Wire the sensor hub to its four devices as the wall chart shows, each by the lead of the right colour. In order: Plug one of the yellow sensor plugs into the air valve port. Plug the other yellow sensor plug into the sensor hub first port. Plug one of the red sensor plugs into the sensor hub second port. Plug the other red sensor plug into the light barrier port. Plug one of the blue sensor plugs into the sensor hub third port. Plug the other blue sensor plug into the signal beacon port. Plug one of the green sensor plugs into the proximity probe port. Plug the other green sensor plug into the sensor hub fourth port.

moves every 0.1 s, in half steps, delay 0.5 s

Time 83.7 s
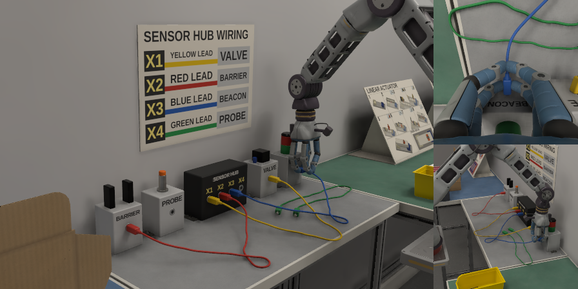C514 R571607626506600495431500427000t519496647i518507647m482514646r482490646e609482572

R502500499t499522486i500468479m500469483r500530482
R500500500t499508494i500484490m500481492r500516492
Rt499492499i500504498m500497499r500499499
Rt500487500i500511500m500503501r500493501
Rt500486500i500513500m500504500r500492500
Rt500491501i500512501r500493501
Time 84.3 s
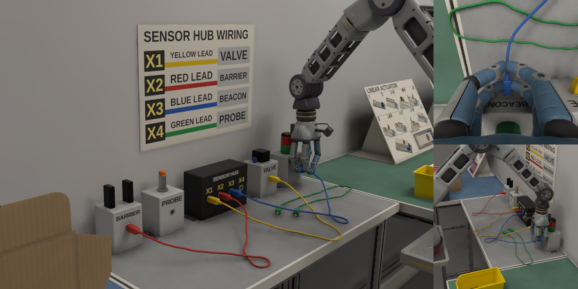C514 R571607626505600496431500427000t519496647i518507647m482514646r482490646e609481572

Rt500497500i500505500m500502500r500497500
Rt500501500i500501500
R500498500t500498500i500501500m500503500r500498500
R500496500t500494500i500505500m500506500r500495500
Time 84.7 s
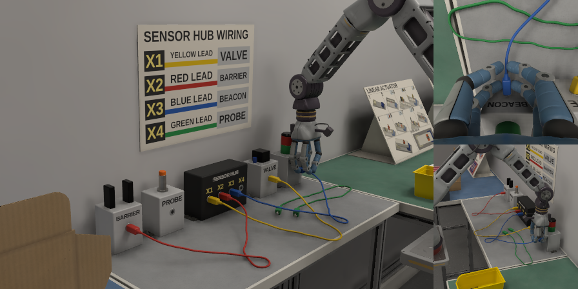C514 R571607626505600496431500427009t518487646i518512646m482516647r482486646e609481572

R501490498500498500500t500493500i500506500m500506500r500494500
R503482495500496500500
R504474491500492500500
R501468481500482500500m500501500
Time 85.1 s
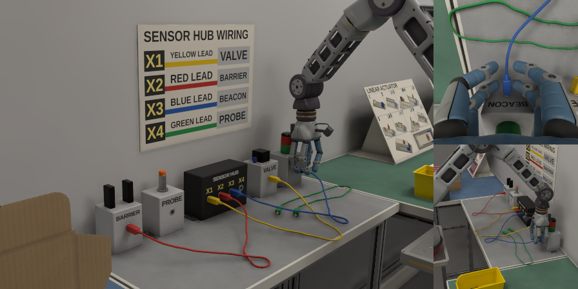C514 R572607626505600496431500427021t518482646i518519646m482519646r482481647e609481572

R500466469500472500500
R496472457499458498500
R496478449498446499500
R492486442498436499500
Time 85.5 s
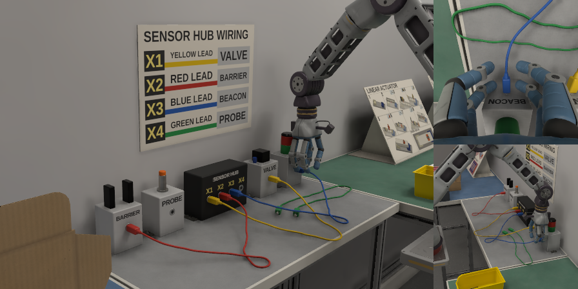C514 R572604625505600496433500426034t518475647i518525646m482524647r482476647e610480571

R490492436499432498500
R488500435499428498500
R486500437499428498500
R483500438499428498500
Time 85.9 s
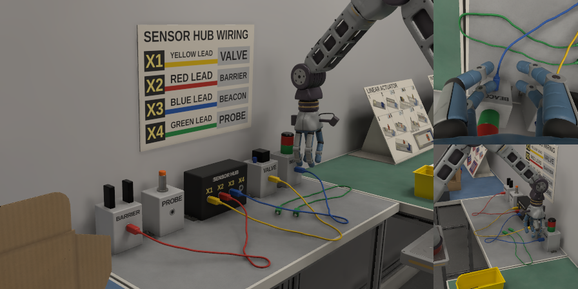C514 R572598618507600497453501412034t518475647i518525646m482525647r482475647e612475565

R480498437501428498500
R480500437501428498500
R478504438500428500500
R477512440500430500500
